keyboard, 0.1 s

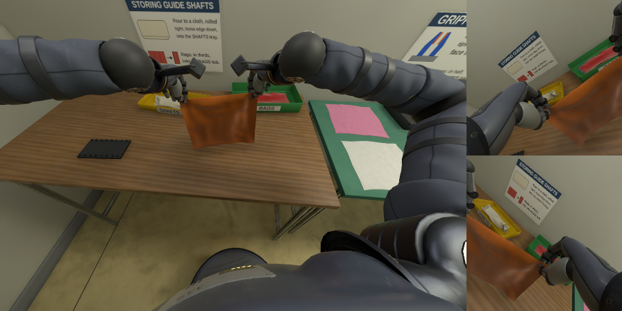R 62 263 443, -11 96 28, -17 -29 94, 0, tips 17 43 122, 21 58 125, 4 56 125, -13 53 122, -27 55 109. L -150 262 418, 3 96 29, 6 29 -95, 0, tips 16 -44 122, 21 -57 125, 4 -54 123, -13 -52 122, -28 -54 109. Base. Head -15 52. Camera 1361, 0 79 62, 100 0 0

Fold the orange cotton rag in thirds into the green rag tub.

R> a4 r11 w1 i1 q1 L> a4 r11 s5 i1 q2
